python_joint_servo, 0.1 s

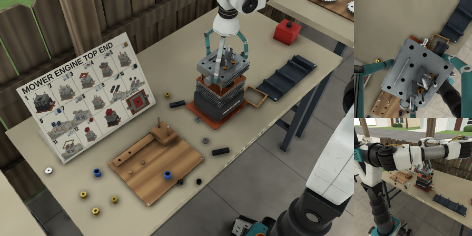R joints 103 58 -104 123 94 -84 -109, 500 -242 215, 0 0 -100, -99 12 0, 138, tips 0 -58 199, 73 42 200, -73 42 200. Torso joints 395. Base. Camera 55 532 1024, 40 -47 -79, -77 -64 0
arm.servo_j([1.806, 1.010, -1.812, 2.145, 1.635, -1.465, -1.904])
arm.gripper.move(0.138)
arm.move_thumb(0.000, -0.058, 0.199)
arm.move_index(0.073, 0.042, 0.200)
arm.move_middle(-0.073, 0.042, 0.200)
torso.move(0.395)
base.move(0.000, 0.000, 0.000)

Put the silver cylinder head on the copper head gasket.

arm.servo_j([1.795, 1.009, -1.815, 2.144, 1.627, -1.459, -1.903])
arm.gripper.move(0.124)
arm.move_thumb(0.000, -0.011, 0.191)
arm.move_index(0.022, 0.002, 0.199)
arm.move_middle(-0.022, 0.003, 0.199)
